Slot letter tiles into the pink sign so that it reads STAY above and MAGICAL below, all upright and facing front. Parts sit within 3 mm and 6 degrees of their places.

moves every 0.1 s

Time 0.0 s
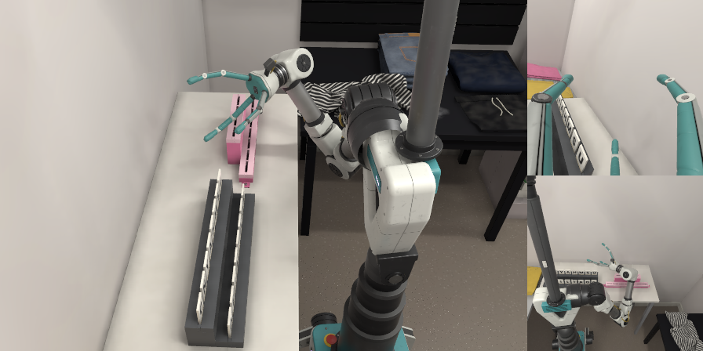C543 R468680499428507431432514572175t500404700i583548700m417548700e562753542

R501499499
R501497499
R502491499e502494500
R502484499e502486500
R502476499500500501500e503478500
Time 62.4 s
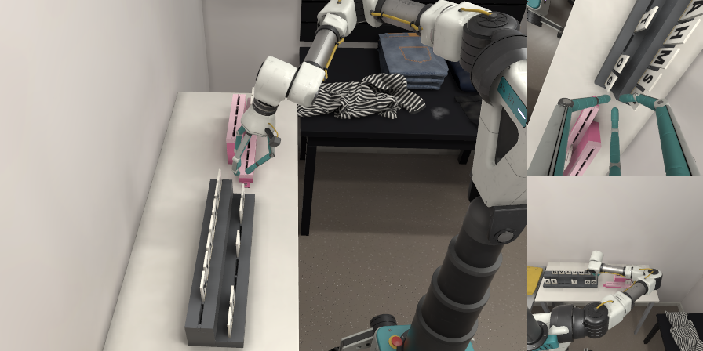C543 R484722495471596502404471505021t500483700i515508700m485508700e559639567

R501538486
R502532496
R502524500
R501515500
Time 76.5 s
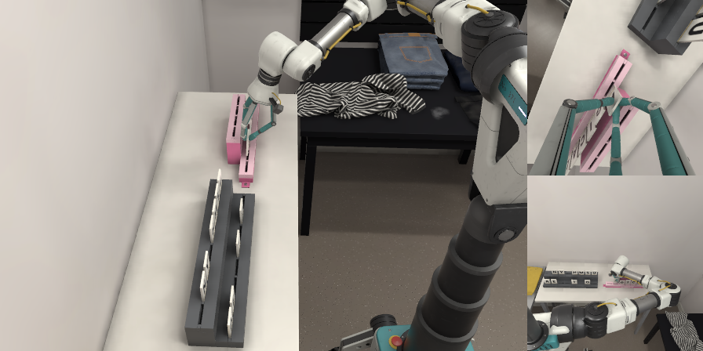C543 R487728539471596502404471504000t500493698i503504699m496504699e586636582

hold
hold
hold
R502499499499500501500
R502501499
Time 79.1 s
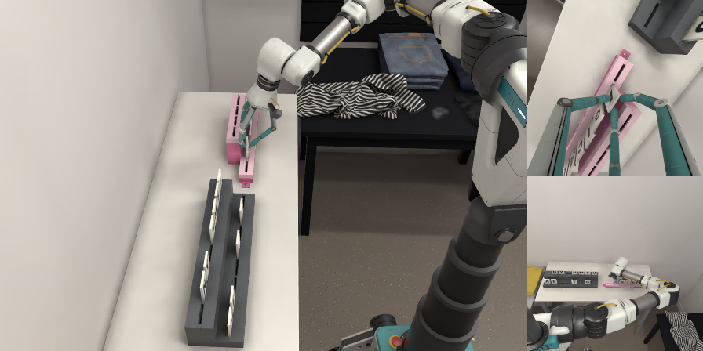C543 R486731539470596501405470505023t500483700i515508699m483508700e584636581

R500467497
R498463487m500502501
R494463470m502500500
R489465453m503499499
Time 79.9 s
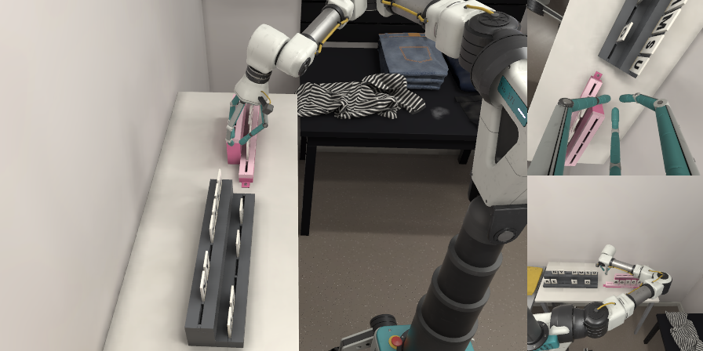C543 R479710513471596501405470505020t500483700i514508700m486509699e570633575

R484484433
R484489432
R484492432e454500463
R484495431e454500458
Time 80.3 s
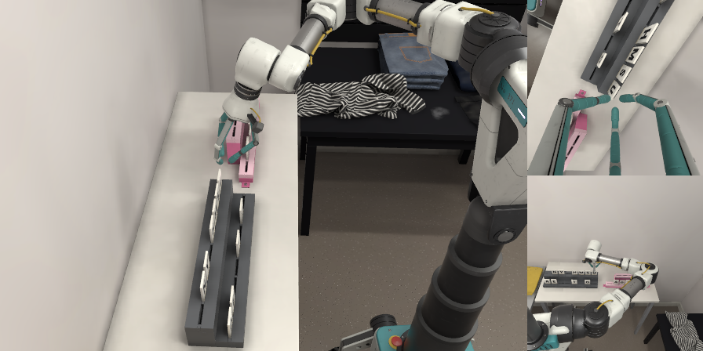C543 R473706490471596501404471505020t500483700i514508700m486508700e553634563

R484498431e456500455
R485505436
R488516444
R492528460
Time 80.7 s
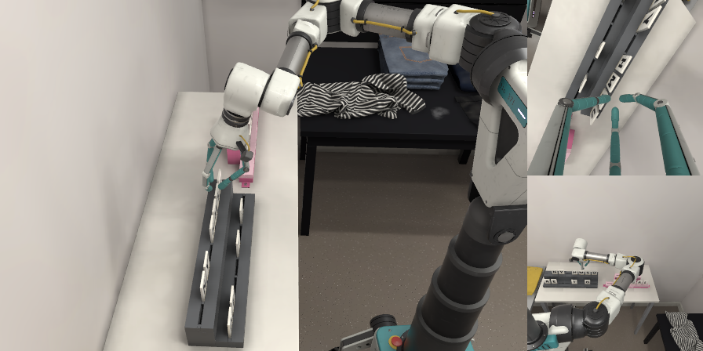C543 R468709469471596501404471505020t500483700i514508700m486508700e539635547

R496535478
R499535492
R501528499
R501519500
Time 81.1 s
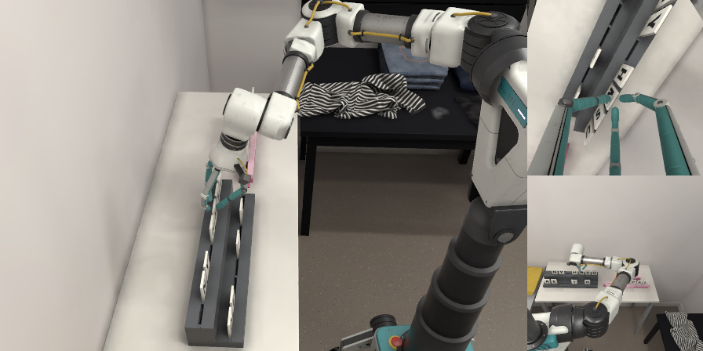C543 R467721466471596501404471505020t500483700i514508700m486508700e537641543

R502512499e500505499
R501506499
R501502499
hold
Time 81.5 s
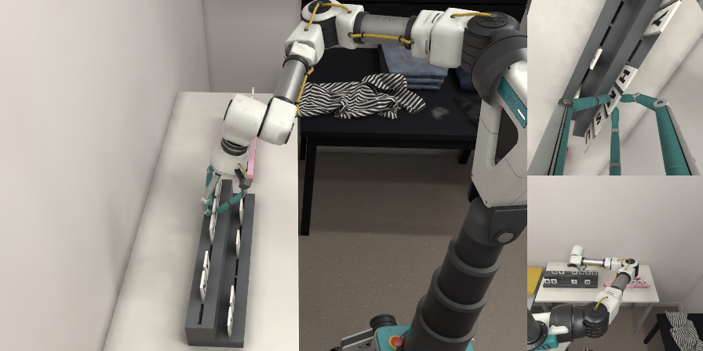C543 R467723466471596501405471504020t500483700i514508700m486508700e537642543

hold
hold
hold
hold
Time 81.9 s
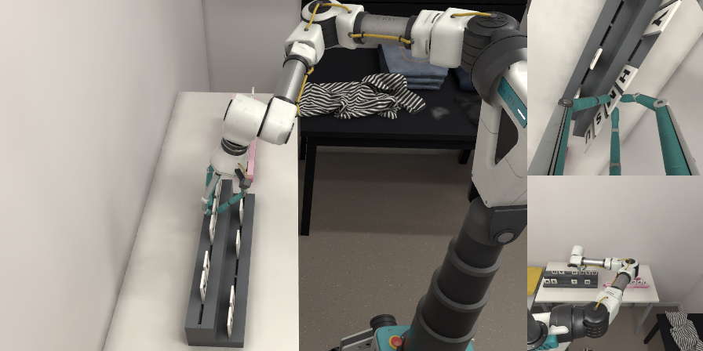C543 R467723466471596501405471505020t500483700i514508700m486508700e537642543

hold
Rt500502500i498499500m501499500
Rt500506500i495497500m504497500
hold
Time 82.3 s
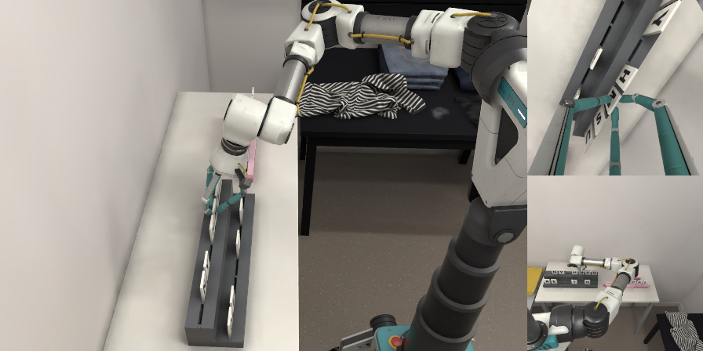C543 R467723466471596501405471505013t500487700i511506700m488506700e537642543

Rt500506500i495497500m504498500
Rt500501500i495497500m505498500
Ri495497500m505497500
Ri494496499m505497499
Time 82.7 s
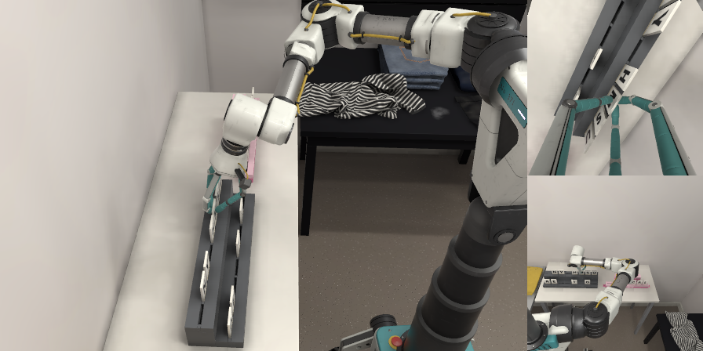C543 R467723466471596501405471505006t500488700i506504700m493505700e537642543

Rm505496499
Rt500511496i488493494m511493495
Rt500523491i474485486m525485487
Rt500534484i462477475m537478476
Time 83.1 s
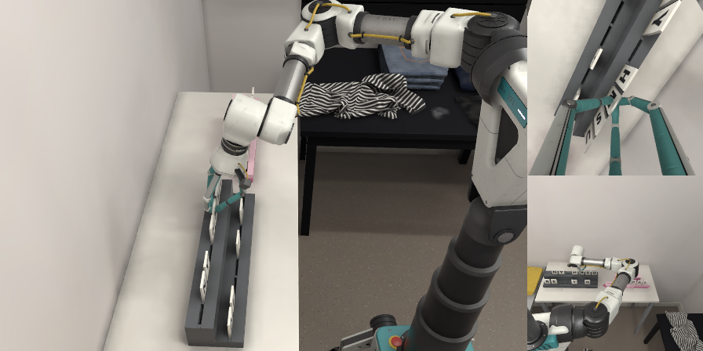C543 R467723466471596501405471505001t500490699i504503699m496503699e537642543

R501496499t500533484i462477475m538477475
R501491499
R501486499m537477476
R501483499
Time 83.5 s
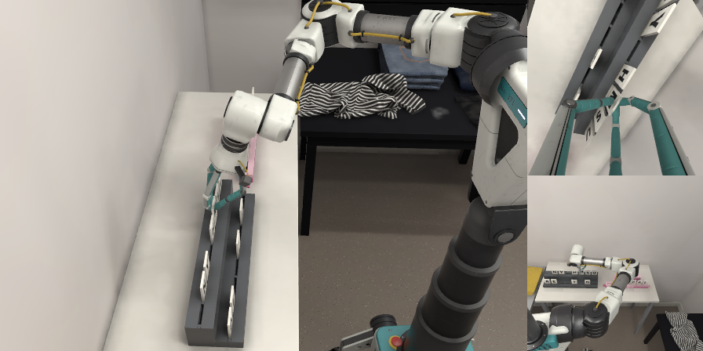C543 R467721466471596501405471505000t500492698i503504699m496504699e537642543

R501478499
R501471499
R501460499e499480502
R501449501e500473504
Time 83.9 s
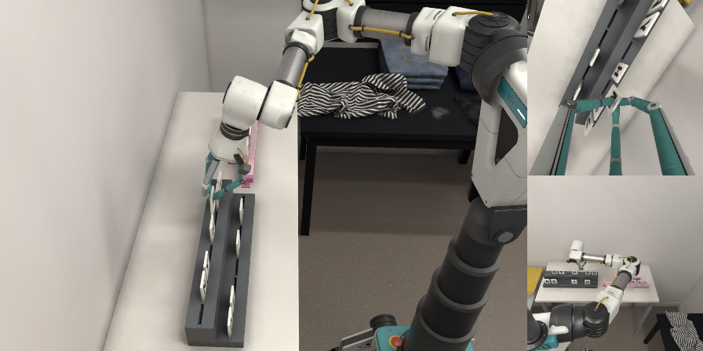C543 R467711466470596501405470505000t500492698i503504699m496504699e537638543

R506448513501500500500
R511453530
R517469547
R521486558
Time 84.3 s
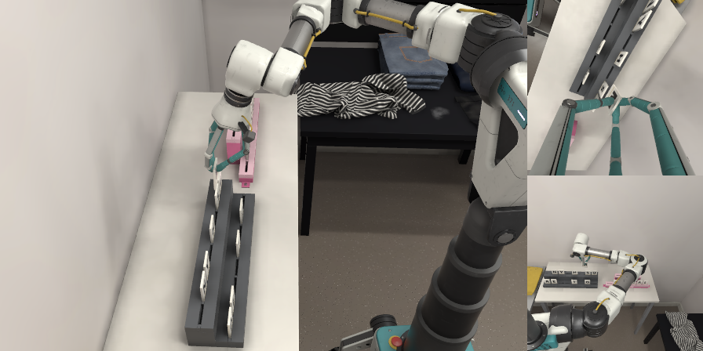C543 R471697477470595501405470504000t500492698i503504699m496504699e541630550

R522503562
R522514563e548505545
R521522561e548506540
R521527559
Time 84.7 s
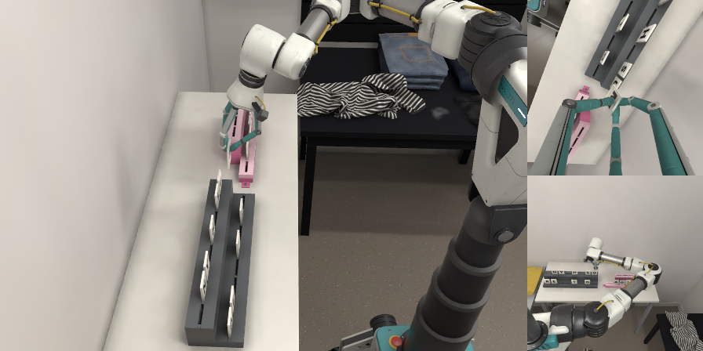C543 R477701498470595501405470504000t500492698i503504699m496504699e556631566

R520530557
R520532556
R519533554
R518534550
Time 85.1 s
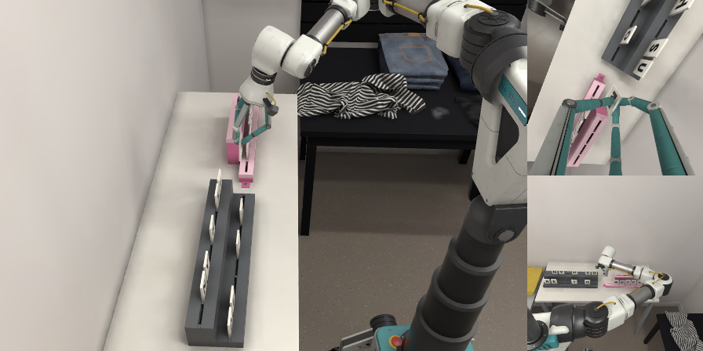C543 R484713518471596501405471504000t500492698i503504699m496504699e572634576

R514535538
R509536524
R505531510
R502525503
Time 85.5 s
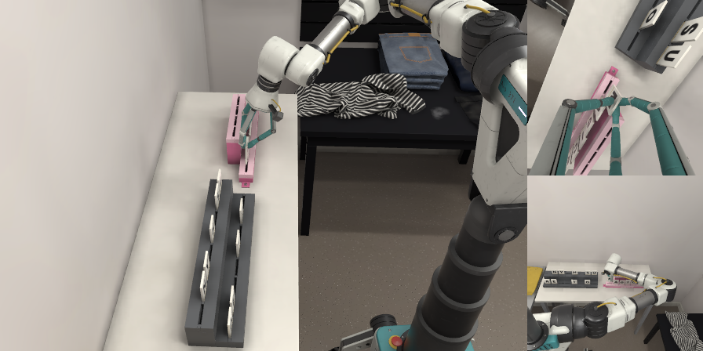C543 R486725526471596501405471504000t500492698i503504699m496504699e579636579

R501515499
R501510499
R501504498
hold
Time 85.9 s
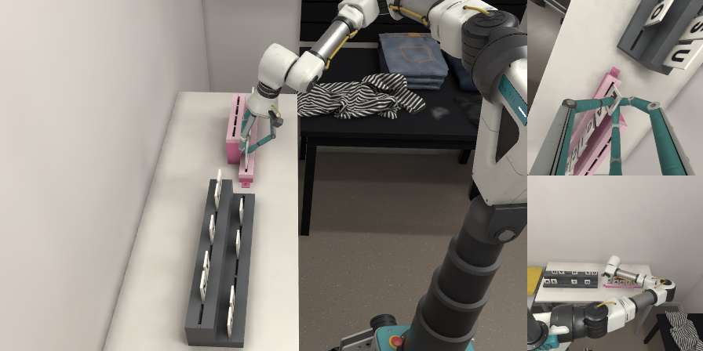C543 R486728526470596501405470504000t500492698i503504699m496504699e579638579

hold
hold
R501500499
R500501499
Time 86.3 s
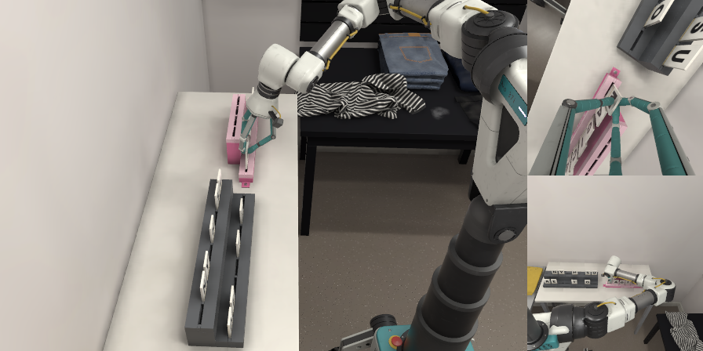C543 R486729526470596501405470504000t500492698i503504699m496504699e579638579

R500505499
R501509499
R501511499
R500510499
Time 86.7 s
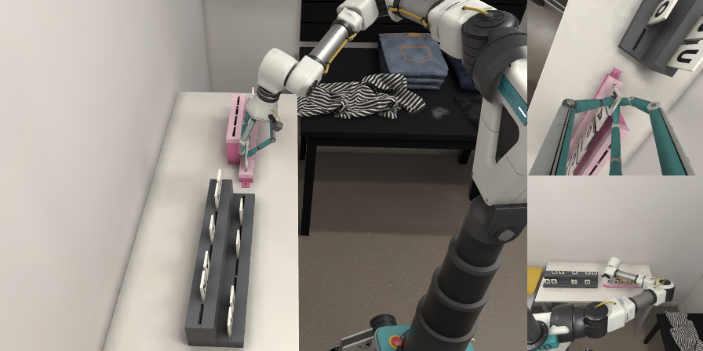C543 R486732526471596502405471504000t500492698i503504699m496504699e578639578

R499509499
R499508499
hold
hold
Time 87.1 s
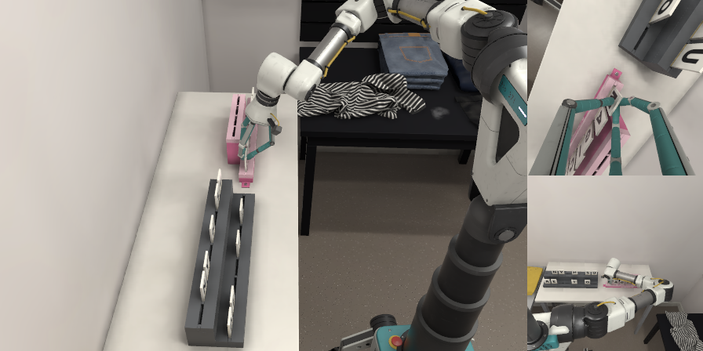C543 R486734526471596501405471504000t500492698i503504699m496504699e577640578

Rt500530486
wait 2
R500501499t500527488i466478479m533479479
Rt500513495i483488490m517488490
Rt500497500i503500498m497500498
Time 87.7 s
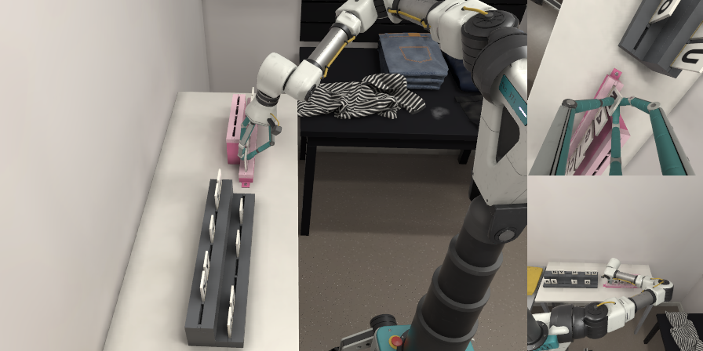C543 R485735526470596501405470504000t500492698i503504699m496504699e577640578

R500500499t500492502i511504501m490504501
R500496499t500492502i510504501e500496501
R501490499t500493502i509503502m492503502e500494501
R501482499500500500500t500498500i503501500
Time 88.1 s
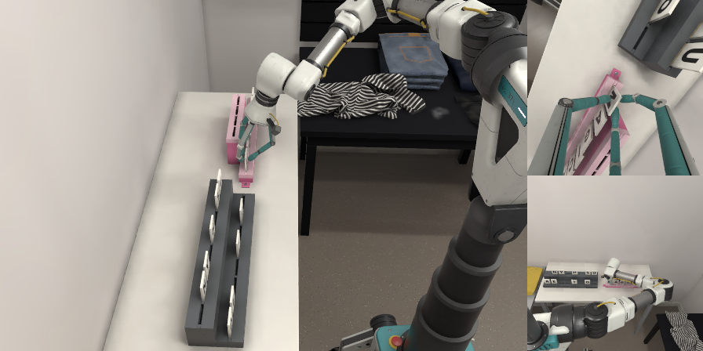C543 R485734526471596502405470504020t500483700i514508700m487508700e577639578

R502476499m499500500
R501469499t500501500
R500464496t500501500
R497462481
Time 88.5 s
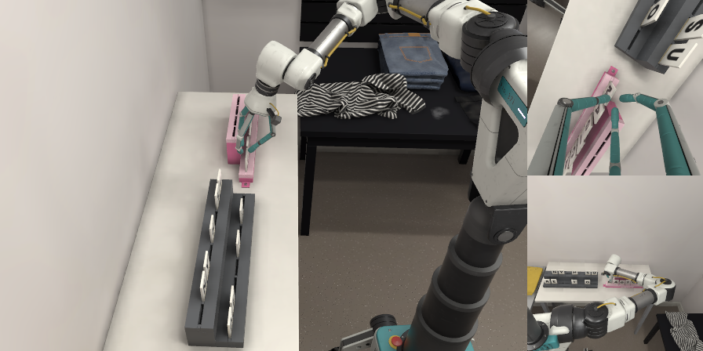C543 R485725526471596501405470504021t500483700i514508699m486508700e578636579

R494465464
R490471445
R488478436e456498476
R487483430
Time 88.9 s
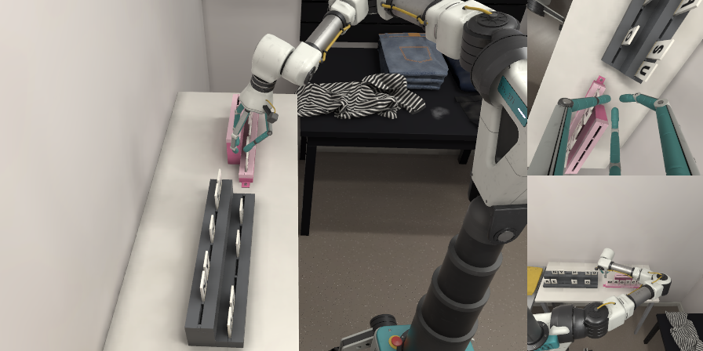C543 R482715511471596501405471504020t500484700i514508699m486508700e568636574

R488486429
R487487429
R487488430e453501459
R487488430e456498458
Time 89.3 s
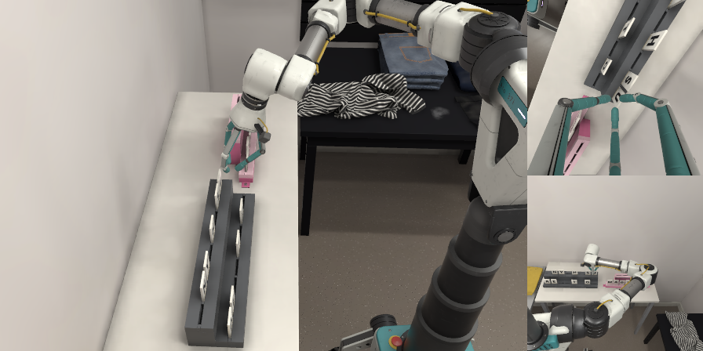C543 R478711491471596502404471504020t500484700i514508699m486508700e551636561

R487488430e456497452
R488489429e459497450
R488491429
R487492429
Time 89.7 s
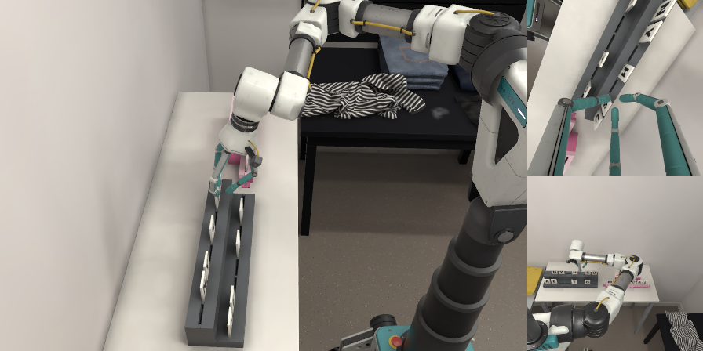C543 R473708464471596502404471504020t500484700i514508699m486508700e536635543

R487494429
R487496429
R488500430e475501438
R489509436
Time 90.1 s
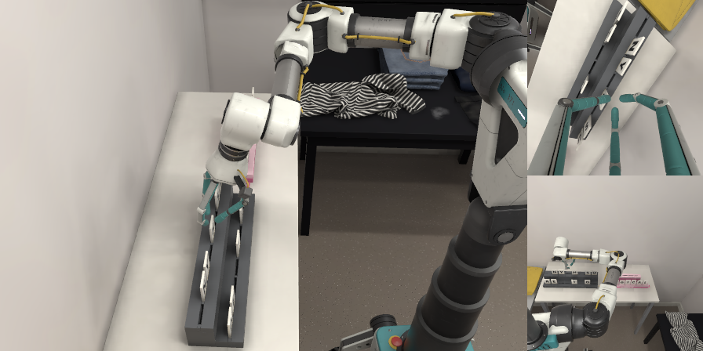C543 R468707440471596502404471504020t500484700i514508699m486508700e526636523

R490519445
R494530464
R498536482
R501534495
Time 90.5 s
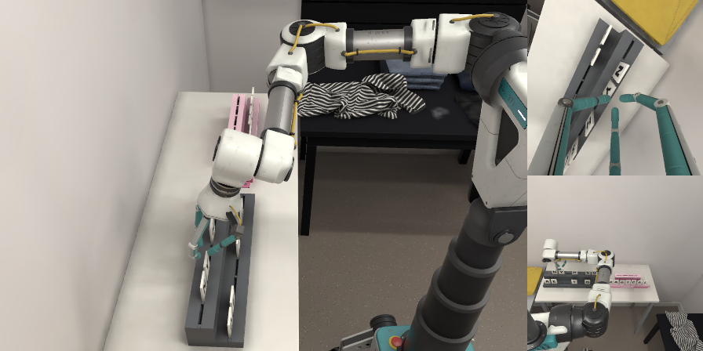C543 R465715425471596502404471504020t500484700i514508699m486508700e523640509

R501526500
R501516500
R501510500500500500500e500503499
hold
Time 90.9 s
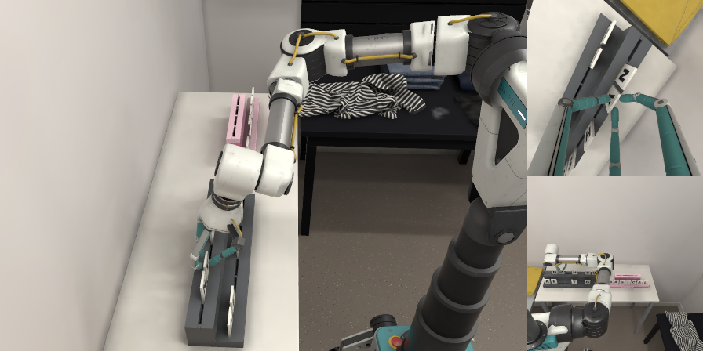C543 R465722426471596502404471504020t500484700i514508699m486508700e523644508

hold
hold
R501499499
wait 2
Rt500505500i496498500m505498500
hold
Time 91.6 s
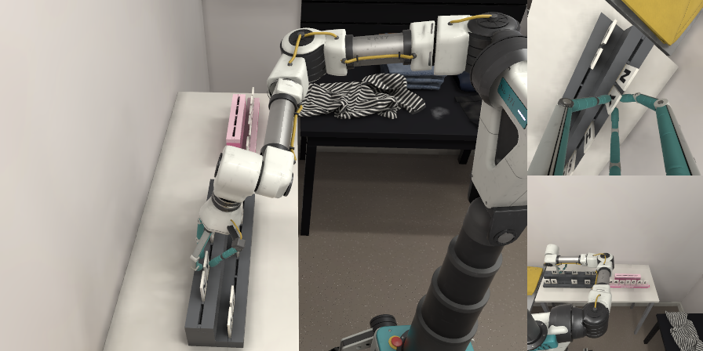C543 R465723426471596501404471504019t500485700i514508699m486508700e523644508

Rt500505500i496498500m505497500
Rt500505500i496498500m505497500
Rt500505500i496498500
Rt500500499i496497500m505497500
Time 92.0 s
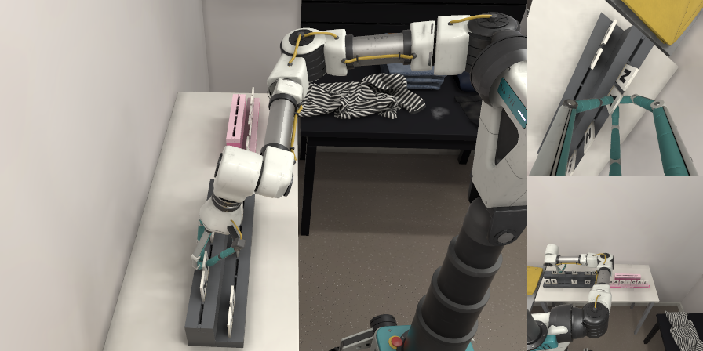C543 R465723426471596502404471504008t500490700i509506700m492506700e523644508

Rt500499499i495497499m506496499
Ri495496499
Ri495497500
Rt500506498i493495497m508494496
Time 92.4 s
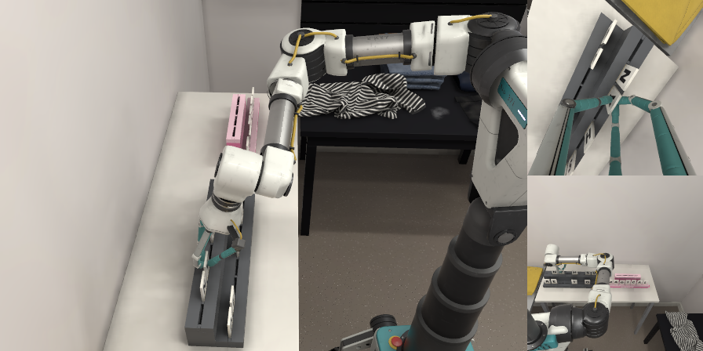C543 R465723426471596502404471504004t500487700i506504700m495503700e523644508

Rt500519493i478487489m523486488
Rt500530486i465480478m536479477
R501497499t500532485i462478475m539477474
R501493499
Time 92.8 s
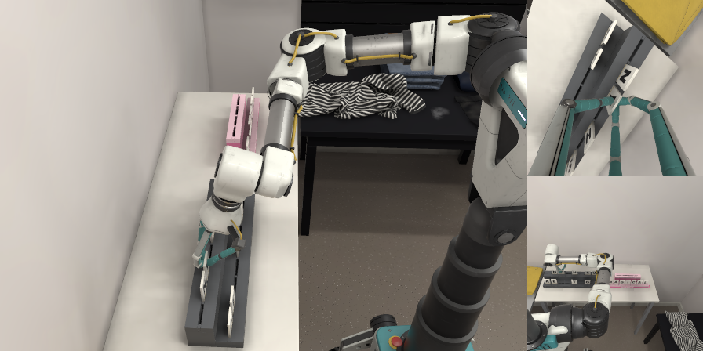C543 R465723426471596502404471504000t500491698i504503699m497503699e523644508

R501488499
R501484499i463478476
R501479499
R501473499
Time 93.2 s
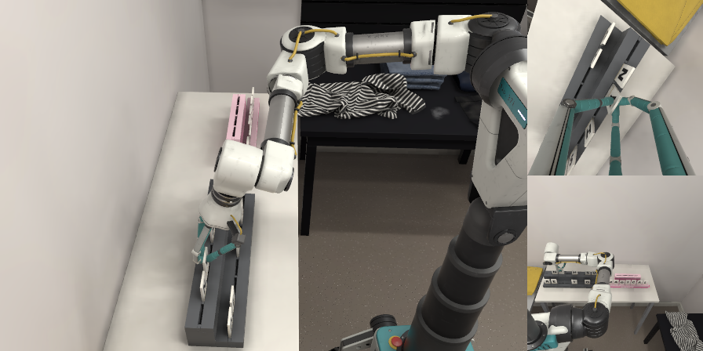C543 R465719426471596501404471504000t500491698i504503699m497503699e523642508

R502466506
R503461517
R504460534e507478535
R506464548e512480546
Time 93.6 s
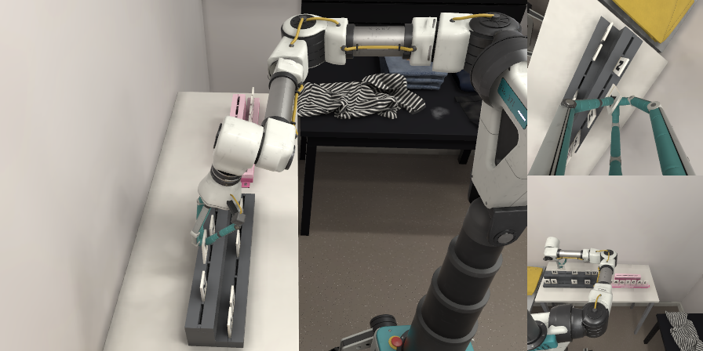C543 R466707430471596501404471504000t500491698i504503699m497503699e523636514

R507470559e517482554
R507476564
R507481566
R507485567
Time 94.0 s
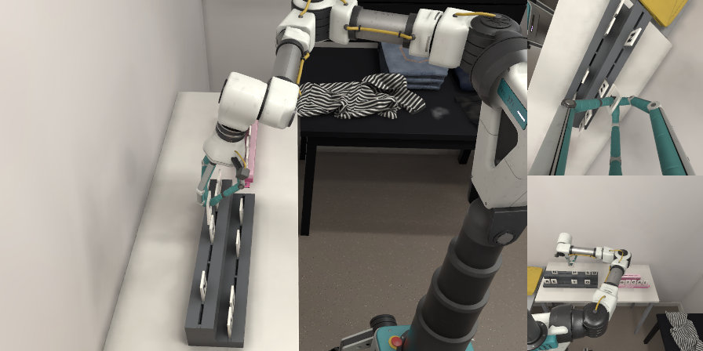C543 R468699452471596501404471504000t500491698i504503699m497503699e530631533

R508489567e533495555
R508492568e536496553
R508494568e538496550
R507495568e539498546
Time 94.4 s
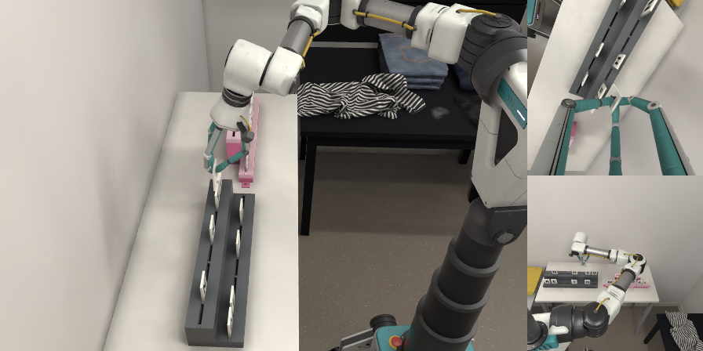C543 R469696472471596501404471504000t500491698i504503699m497503699e541630551

R507497568e540498543
R507497568
R508498568
R508498568
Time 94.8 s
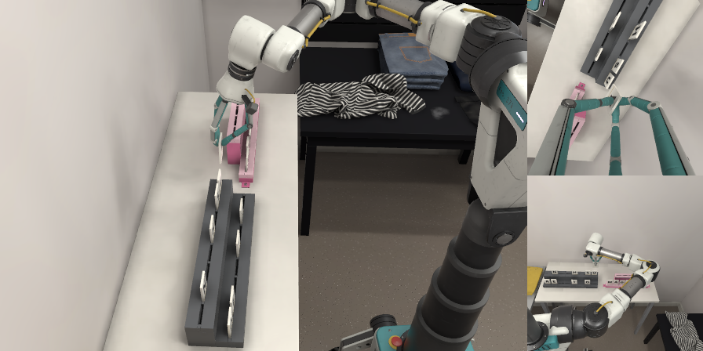C543 R472695499471596501404471504000t500491698i504503699m497503699e555629565

R508498568e544499531
R508499568e544498528
R507500568
R507501568
